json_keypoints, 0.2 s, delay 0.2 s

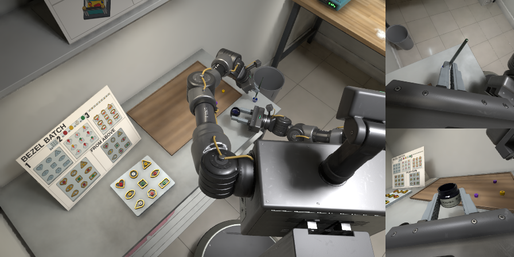R 540 139 88, 26 97 0, 97 -26 0, 42. L 676 40 100, 11 -63 -77, -98 -17 0, 5. Base. Camera -264 350 1267, 52 -2 -86, 4 -100 4
{"right": {"points": [508.8, 23.3, 88.1, 510.1, 147.3, 88.0, 569.8, 131.2, 88.0]}, "left": {"points": [663.1, 115.6, 191.8, 663.8, 37.5, 99.8, 688.8, 41.9, 99.7]}, "base": [0.0, 0.0, 0.000]}

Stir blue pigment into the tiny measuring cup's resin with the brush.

{"right": {"points": [508.1, 23.1, 88.4, 513.9, 145.8, 88.3, 564.8, 132.1, 88.4]}, "left": {"points": [670.3, 113.6, 192.4, 673.5, 35.9, 100.4, 693.2, 39.3, 100.4]}}
